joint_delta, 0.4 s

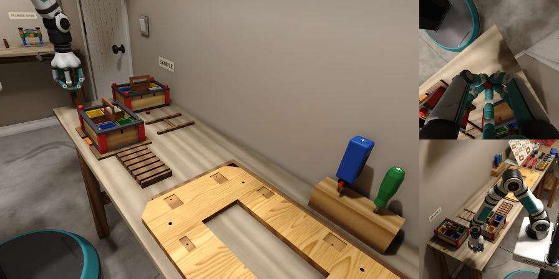R joints -20 25 129 0 25 30, 434 136 108, 1 0 -100, 98 -17 0, 13, tips 0 -15 146, 13 -4 146, 8 11 146, -9 12 146, -14 -5 145. Torso joints 798. Base. Camera 19 -942 484, 68 53 -51, 64 -77 7

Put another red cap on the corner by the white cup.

R653487476500540349487t500508497i488503494m493490494r507490494l511504494
